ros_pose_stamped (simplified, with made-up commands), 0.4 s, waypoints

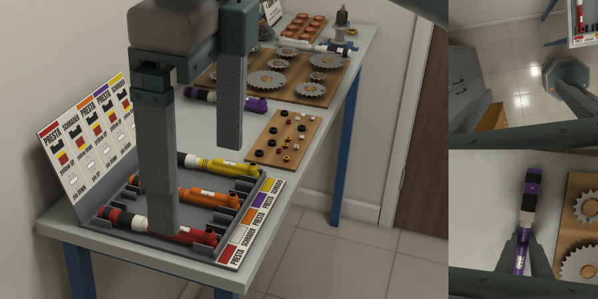R 667 -346 872, 0 0 -100, -5 -100 0, 22. L 360 499 1252, 0 0 -100, 0 -100 0, 128. Base. Camera 180 886 1542, 32 -79 -53, -92 -38 1
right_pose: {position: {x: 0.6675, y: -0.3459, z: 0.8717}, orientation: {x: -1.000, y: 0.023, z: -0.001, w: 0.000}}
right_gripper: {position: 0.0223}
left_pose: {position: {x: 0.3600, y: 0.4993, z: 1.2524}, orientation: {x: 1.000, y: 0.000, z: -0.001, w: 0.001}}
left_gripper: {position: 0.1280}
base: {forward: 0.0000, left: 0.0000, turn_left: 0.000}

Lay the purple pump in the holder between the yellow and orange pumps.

right_pose: {position: {x: 0.6641, y: -0.3314, z: 0.9273}, orientation: {x: -1.000, y: 0.023, z: -0.001, w: 0.000}}
right_gripper: {position: 0.0003}
left_pose: {position: {x: 0.3599, y: 0.4992, z: 1.2524}, orientation: {x: 1.000, y: 0.000, z: -0.001, w: 0.000}}
base: {forward: 0.0000, left: 0.0001, turn_left: 0.000}
